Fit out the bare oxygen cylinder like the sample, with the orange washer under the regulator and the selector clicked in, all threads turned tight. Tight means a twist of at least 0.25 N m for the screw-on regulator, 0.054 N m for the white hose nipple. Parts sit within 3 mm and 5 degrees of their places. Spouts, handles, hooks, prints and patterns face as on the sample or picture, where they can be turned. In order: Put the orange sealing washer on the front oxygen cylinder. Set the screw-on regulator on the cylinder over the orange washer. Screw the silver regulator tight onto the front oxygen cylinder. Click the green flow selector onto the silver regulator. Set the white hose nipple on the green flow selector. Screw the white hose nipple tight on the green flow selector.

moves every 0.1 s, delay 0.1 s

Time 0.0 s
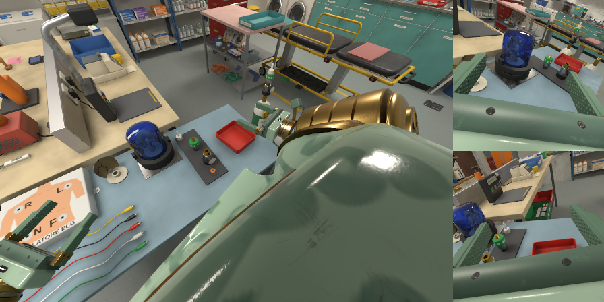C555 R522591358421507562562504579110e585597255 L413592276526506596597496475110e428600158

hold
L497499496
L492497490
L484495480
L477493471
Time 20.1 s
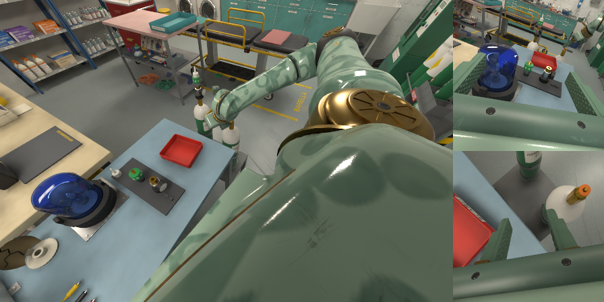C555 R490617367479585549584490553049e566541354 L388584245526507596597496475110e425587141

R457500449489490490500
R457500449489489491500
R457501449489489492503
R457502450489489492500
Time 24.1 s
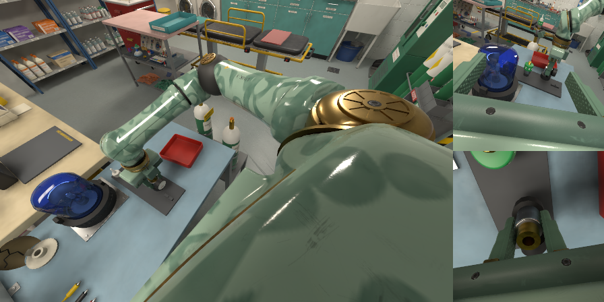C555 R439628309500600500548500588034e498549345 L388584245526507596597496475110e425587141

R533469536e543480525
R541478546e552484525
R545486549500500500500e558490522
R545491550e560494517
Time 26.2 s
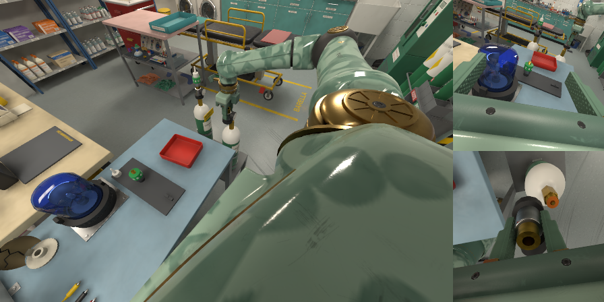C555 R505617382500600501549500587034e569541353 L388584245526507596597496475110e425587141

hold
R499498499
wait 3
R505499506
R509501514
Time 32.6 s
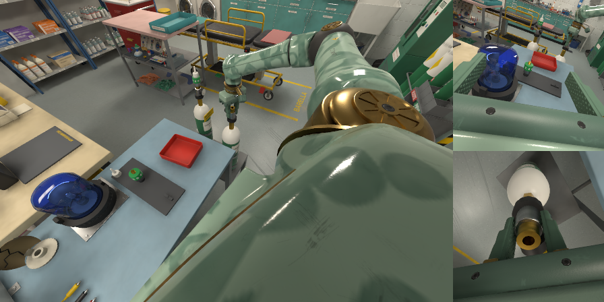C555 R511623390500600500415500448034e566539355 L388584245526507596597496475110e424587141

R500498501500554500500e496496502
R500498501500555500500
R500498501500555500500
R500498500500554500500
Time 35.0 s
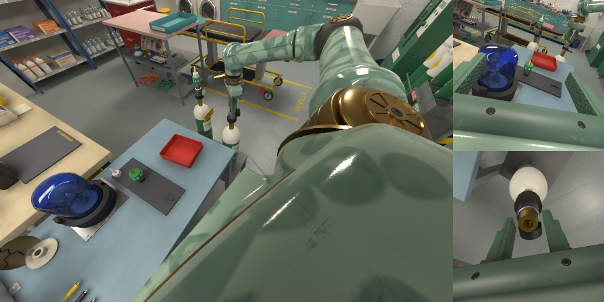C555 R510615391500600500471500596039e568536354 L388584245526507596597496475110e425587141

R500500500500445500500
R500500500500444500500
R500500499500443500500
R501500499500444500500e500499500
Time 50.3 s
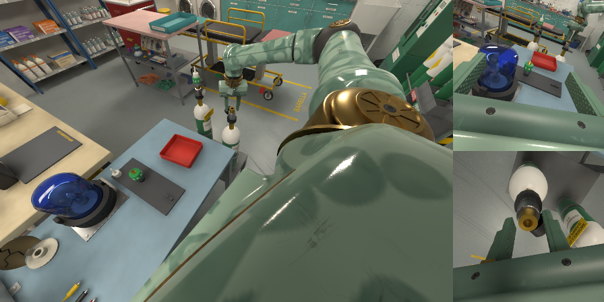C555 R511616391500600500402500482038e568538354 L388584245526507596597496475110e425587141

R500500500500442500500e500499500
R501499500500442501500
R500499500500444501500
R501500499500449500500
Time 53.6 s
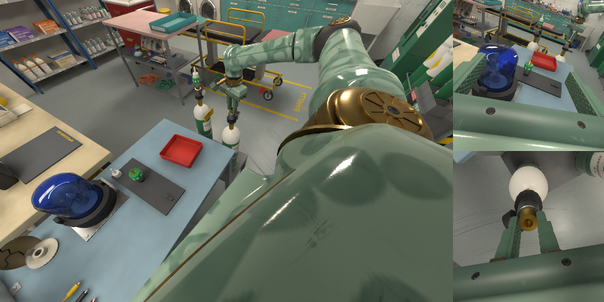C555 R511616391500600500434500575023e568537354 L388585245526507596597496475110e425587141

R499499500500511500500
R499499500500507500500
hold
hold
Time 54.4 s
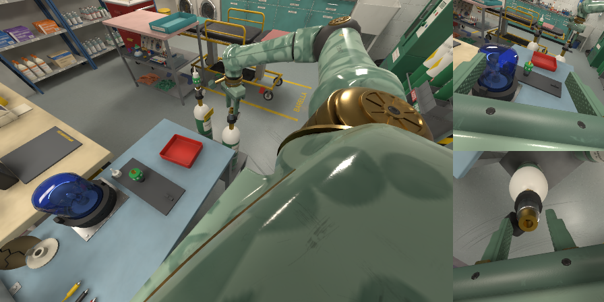C555 R511616391500600500447500585050e568537354 L388585245526507596597496475110e425587141

hold
hold
R500498500
R501493500
R501488499
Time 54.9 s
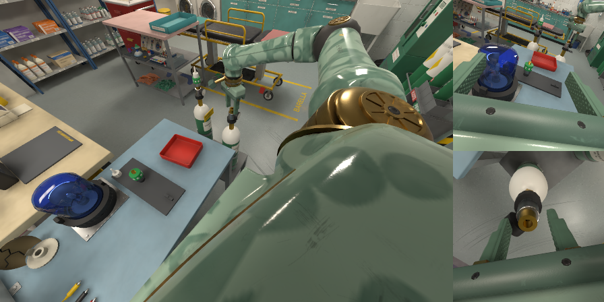C555 R510616391500600500447500585050e568537354 L388585245526507596597496475110e425587141

R501485499
R500486500
R500491500
hold
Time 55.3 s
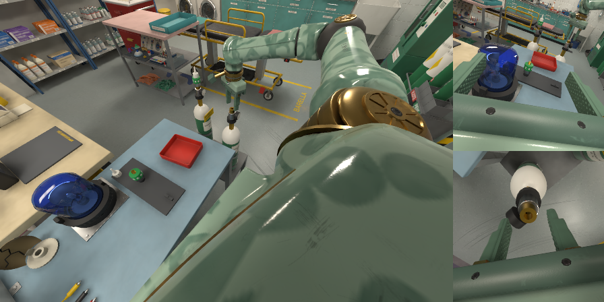C555 R511610391500600500447500585050e569536353 L388585245526507596597496475110e425587141

hold
hold
R495498495501493501500
R489496489503485501503
R481493481505474501500
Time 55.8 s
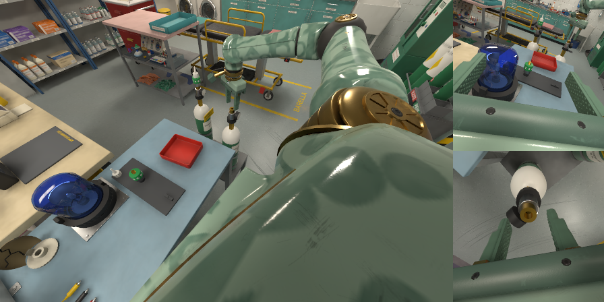C555 R510610390500600500444499583050e570536353 L388585245526507596597496475110e425587141

R474491474507464501500
R468490467509456500500
R465489464510451499503e487494505
R464489463511449497500
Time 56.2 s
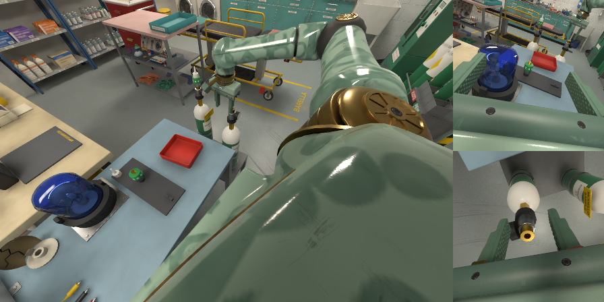C555 R500606380496599510412492547053e569536354 L388585245526507596597496475110e425587141

R463489463512449495500
R464491463513450493500
R464493464513451492503
R464494464514451491500
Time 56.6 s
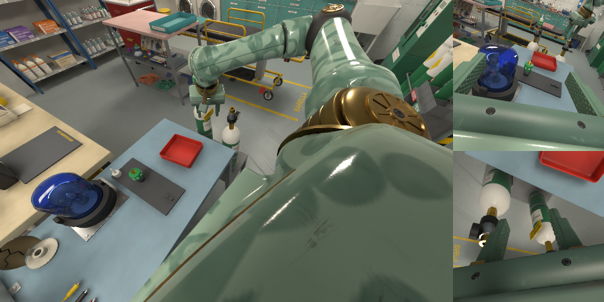C555 R484602365492597523403498475056e559532357 L388584245526507596597496475110e425587141

R464495464514451489500e453490504
R465497464515452487500
R465499464516453485503
R465501464517453484500
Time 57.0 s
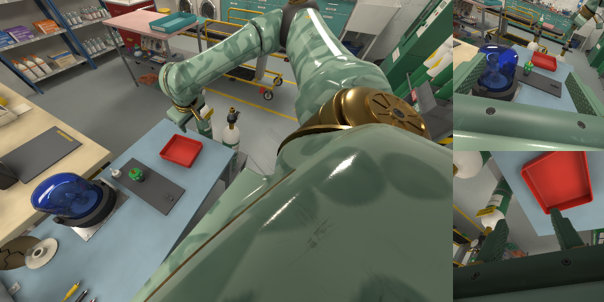C555 R469600350487593535445523420059e540529358 L388584245526507596597496475110e425587141

R465503465517454483500
R466506465517455481500
R467509465518456479500
R467511466519457478500
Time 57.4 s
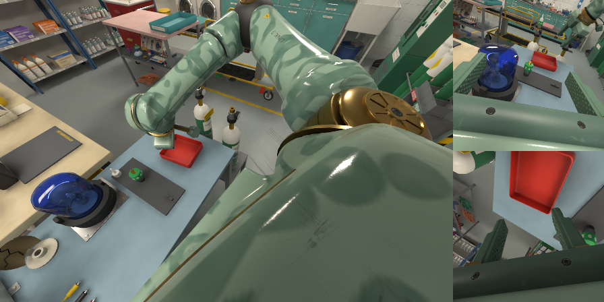C555 R454601336482586548513550414062e515527354 L388584245526507596597496475110e425587141

R467514466519457477503
R468518467520458475500
R469522467521460474500
R469527468521461473500
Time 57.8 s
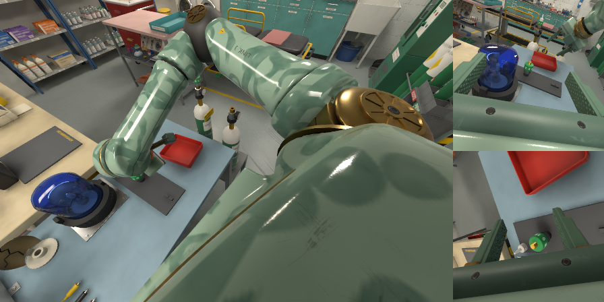C555 R440607322478578559574553458065e491531341 L388584245526507596597496475110e425587141

R471531469521463473500
R475532473519468474500
R479530478516473477500
R484523484512480483500
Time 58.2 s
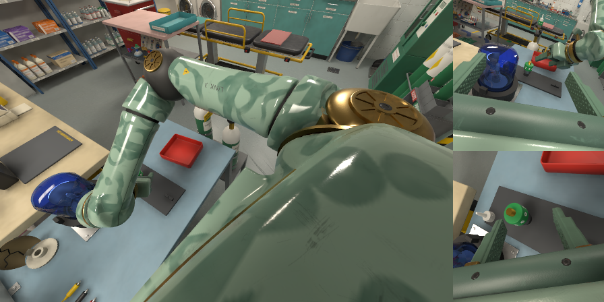C555 R428619309474568568597521515065e475542322 L388584245526507596597496475110e425587141

R490515490508487489500e496521485
R496507496504494495500e500514495
hold
hold
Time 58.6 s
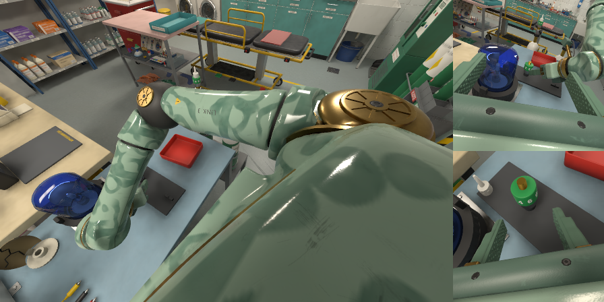C555 R423627304472564572593499537065e471551315 L388584245526507596597496475110e425587141

R500500500
R500500501
R497502508
R494504516500500500494
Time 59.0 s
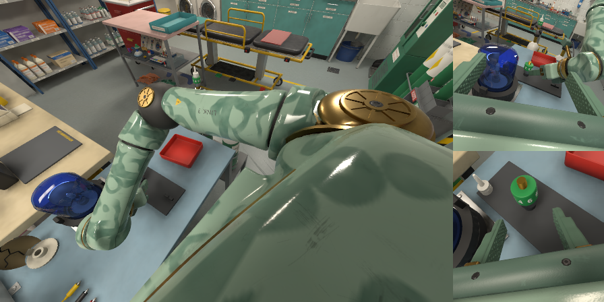C555 R423627305472564571593500537065e472551315 L388584245526507596597496475110e425587141

R491507525
R488509529500500500497
R489509527
R492506520
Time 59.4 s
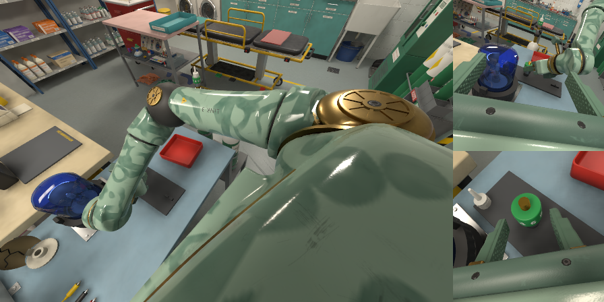C555 R418630315472564572593499536058e474553318 L388584245526507596597496475110e425587141

R497503511
hold
R500500500
R500500500500500501489
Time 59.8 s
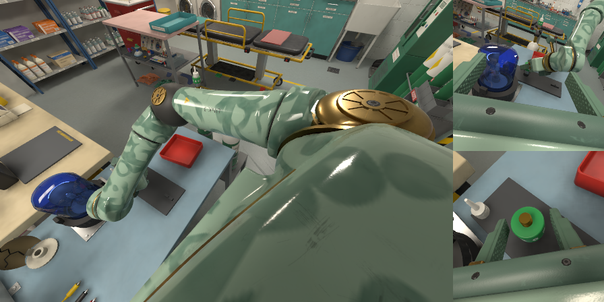C555 R417631319472564572593499537058e475554320 L388584245526507596597496475110e425587141

hold
hold
hold
R500499499500500500477
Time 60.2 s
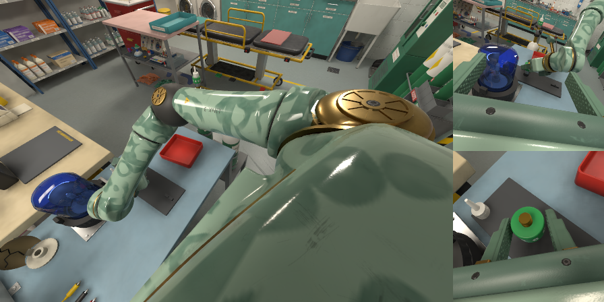C555 R417631319472564572593500537047e475554320 L388584245526507596597496475110e425587141

hold
hold
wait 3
R500492500
R501484500
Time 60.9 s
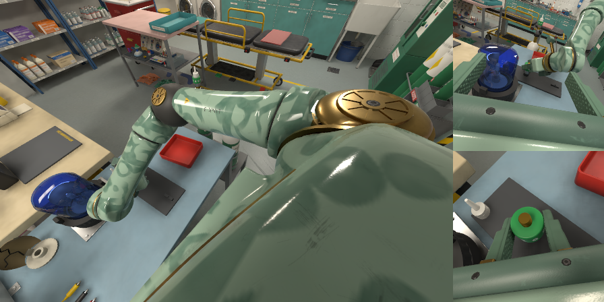C555 R417631319472564572593500536039e475555320 L388584245526507596597496475110e425587141

R501476500
R503470502
R512464510
R523460519
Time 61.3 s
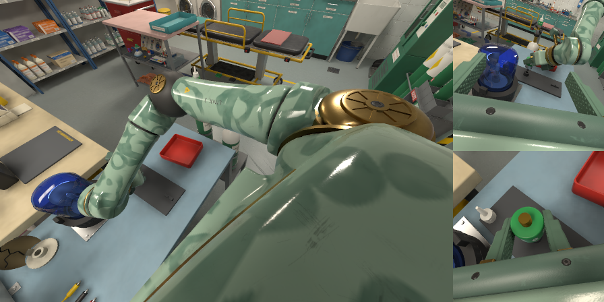C555 R417623319472564571593500537039e476548323 L388584245526507596597496475110e425587141

R535462528e527462536
R544467535e535464538
R549473539501500499500e542469538
R550477540
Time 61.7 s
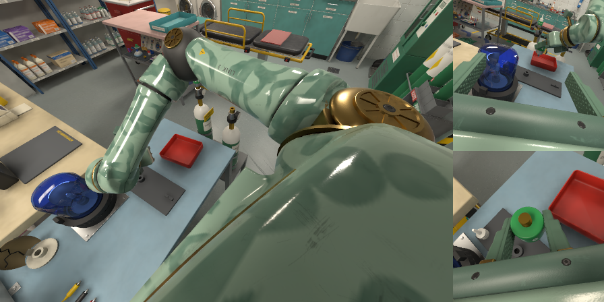C555 R430608329471564571593501537039e486534337 L388584245526506596597496475110e425587141

R552482541
R553486541e565496535
R554491542e576508533
R554495542e583518526
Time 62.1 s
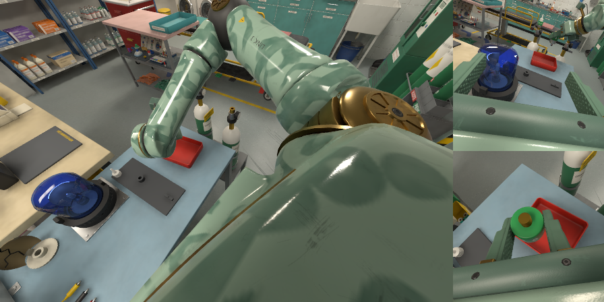C555 R451600346471564571593500538039e509527352 L388584245526506596597496475110e425587141

R554498542500500500500e589520516
R554500541e591519505
R553501541e588519493
R552502540e583515484
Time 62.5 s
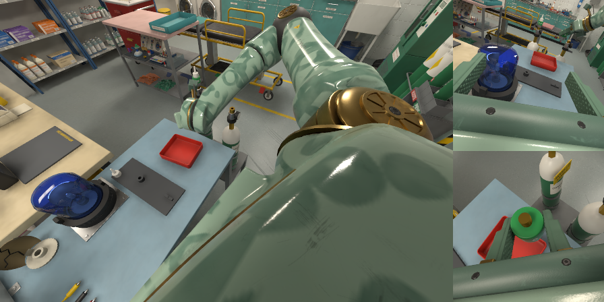C555 R474599363471565570593500538039e546534359 L388584245526507596597496475110e425587141

R548502537
R540502531501500500500
R529501522
R519501514
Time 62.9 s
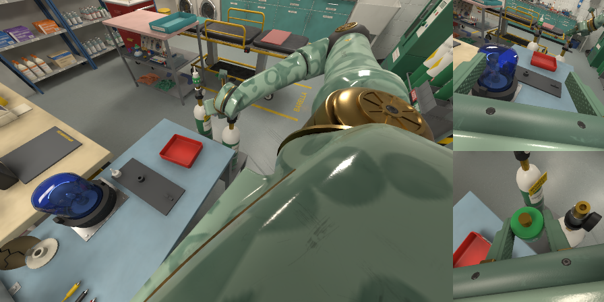C555 R493600378471564571593500538039e575539351 L388584245526507596597496475110e424587141

R510500507
hold
hold
hold
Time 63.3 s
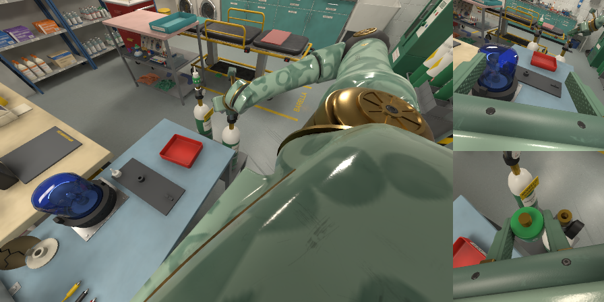C555 R498601382471564571593500538039e582540347 L388584245526507596597496475110e425587141

R504499504
R510499509
R515500514
R518500516
R519500518
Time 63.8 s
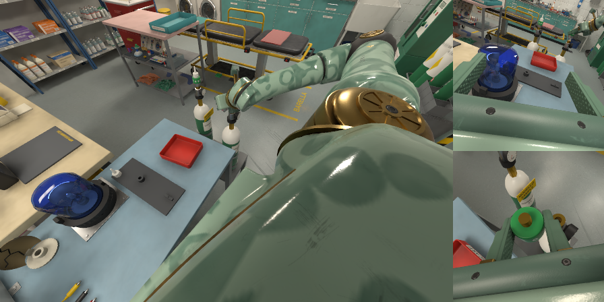C555 R502601385471564571593500538039e585541345 L388584245526507596597496475110e425587141

R519501518
R514504513
R509506508
R504506504
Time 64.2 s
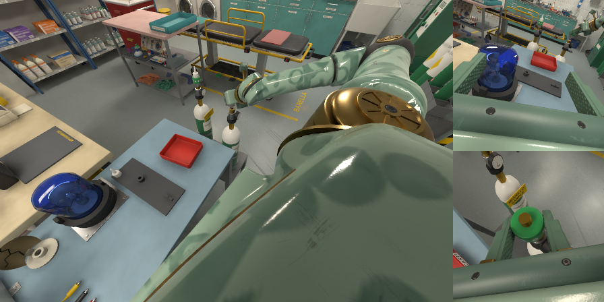C555 R509602392471564571593500538039e591541340 L388584245526507596597496475110e425587141

R501506501
R500506500
R500507499
hold
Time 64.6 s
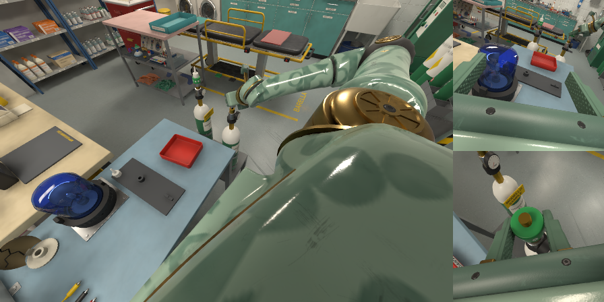C555 R510604393471563572593500538039e591541341 L388584246526507596597496475110e425587142

hold
hold
hold
R500504500
R500501500
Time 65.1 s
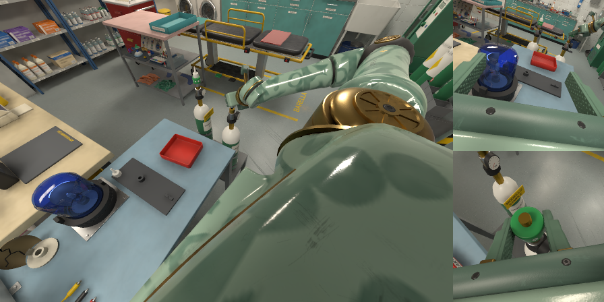C555 R510604393471563572593499538039e591541341 L388585246526506596597496475110e425587142

R499501500
hold
R499501499
R499501498
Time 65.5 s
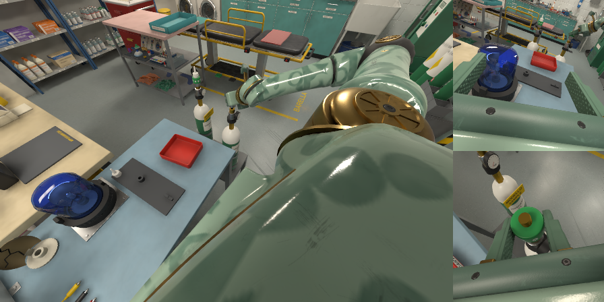C555 R510604393471564571593499538039e591541341 L388584245526507596597496475110e424587141

R500501498
R501501498
R502500500
hold
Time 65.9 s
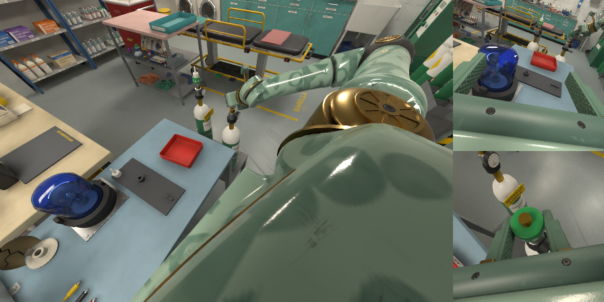C555 R510604393471564571593500538039e591541340 L388584245526507596597496475110e425587141

R502500501
R501500502
hold
R500501502
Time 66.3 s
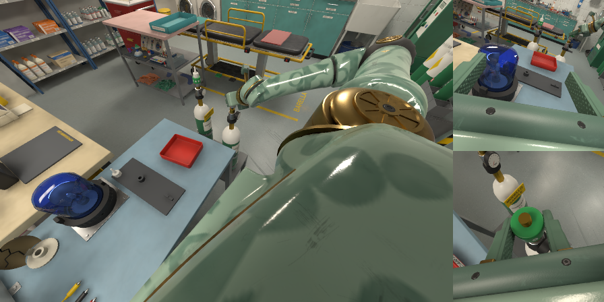C555 R510604393471564571593500538039e591541340 L388584245526507596597496475110e425587141

R499501502
R499501501
R499501500
R500499499
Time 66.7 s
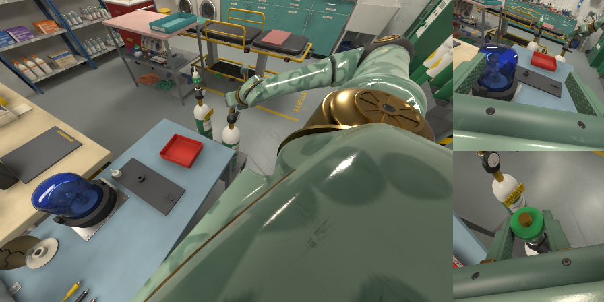C555 R509604393471564571593500538039e591541341 L388584245526507596597496475110e425587141

R501499499
R502500500
R501502500
R501503500
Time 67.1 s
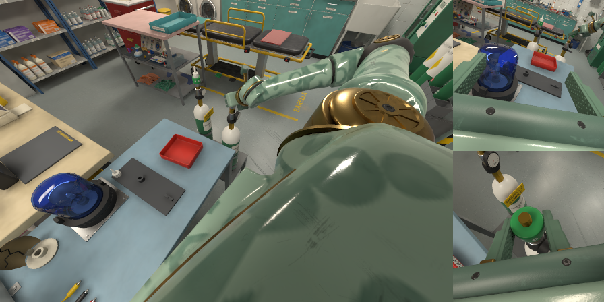C555 R509605393471564571593500538039e591541341 L388584245526507596597496475110e425587141

R501503500
hold
hold
hold
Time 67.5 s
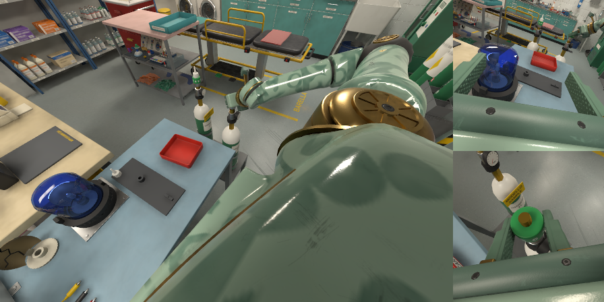C555 R510606393471564571593500538039e591541341 L388584245526507596597496475110e425587141

R501503500
R500507500
R500510501
R500510501
R500513501
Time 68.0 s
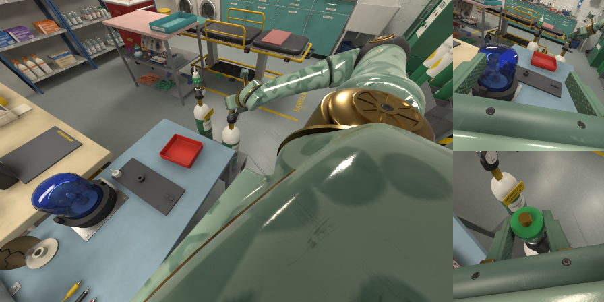C555 R509607393471564571593500538039e589541342 L388584246526507596597496475110e425587142

R500517501
hold
R500516501497500499500
hold
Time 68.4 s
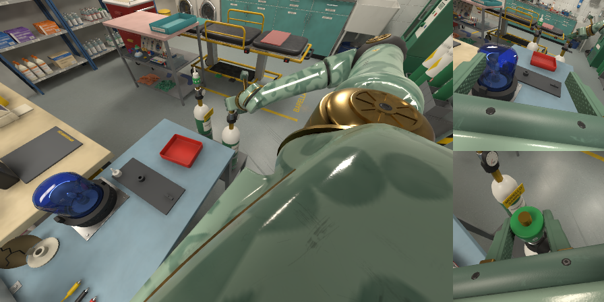C555 R509608394471561573593500537040e588541344 L388585246526506596597496475110e424588142

hold
R500511501
R500507500
R500502499
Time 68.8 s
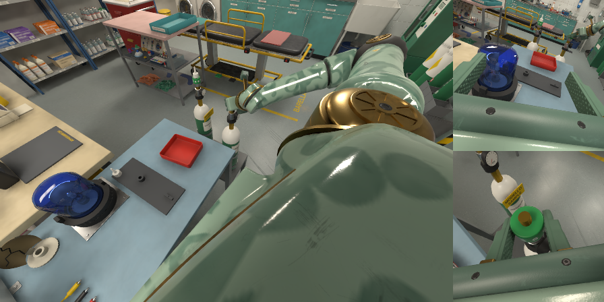C555 R509608393471562573593500537039e589541343 L388585246526506596597496475110e425587142

R500498499
R500497499
hold
hold
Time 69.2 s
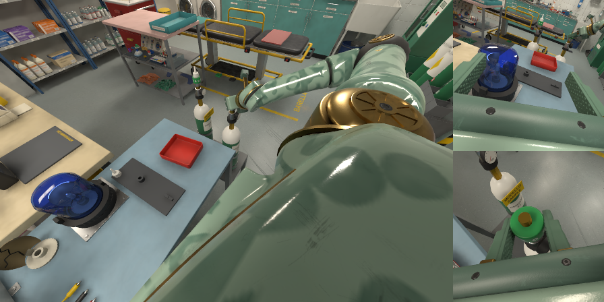C555 R510608393472564571593500537039e589541342 L388584245526507596597496475110e425587141

R500497499500500500519
hold
hold
hold
hold
